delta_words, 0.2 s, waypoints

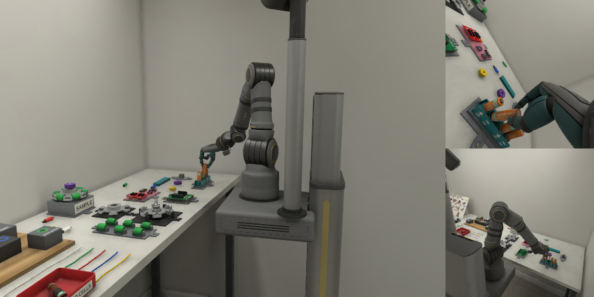R -78 334 1601, -20 93 31, -92 -29 27, 7, tips 13 25 105, 13 51 106, 6 37 57. Base. Camera 436, 0 16 99, 100 0 0

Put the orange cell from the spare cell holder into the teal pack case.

R left 8 down 4 away 2 tipaway 1 close 7t501505499i501494498m500500500 B500500500
